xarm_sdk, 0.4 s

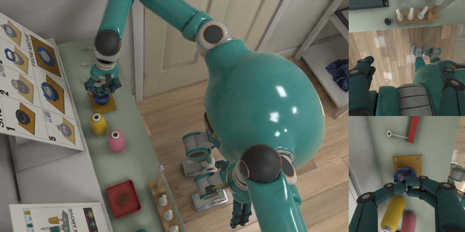R 474 -210 66, 18 3 -98, -98 -12 -18, 0, tips 0 -9 129, 12 6 130, -12 6 130. L 220 247 233, 0 0 -100, 0 -100 0, 126, tips 0 75 145, 12 -74 147, -12 -74 147. Base. Camera 462 362 989, -20 -41 -89, -96 26 9
right.set_servo_cartesian([474.2, -210.3, 65.7, -169.7, 0.5, -83.0])
right.set_gripper_position(0)
right.move_thumb(0.0, -8.7, 128.6)
right.move_index(11.5, 6.2, 130.3)
right.move_middle(-11.5, 6.1, 130.5)
left.set_servo_cartesian([219.7, 247.1, 233.0, 179.9, 0.1, 0.0])
left.set_gripper_position(850)
left.move_thumb(0.0, 75.1, 145.4)
left.move_index(11.5, -74.0, 146.6)
left.move_middle(-11.5, -74.0, 146.6)
base.move(0.0, 0.0, 0.0)

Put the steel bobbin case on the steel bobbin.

right.set_servo_cartesian([478.0, -209.4, 60.1, -169.7, 0.5, -83.0])
right.set_gripper_position(3)
right.move_thumb(0.0, -4.0, 125.1)
right.move_index(11.5, 1.8, 127.7)
right.move_middle(-11.5, 1.5, 128.2)
base.move(-0.1, -0.2, 0.0)
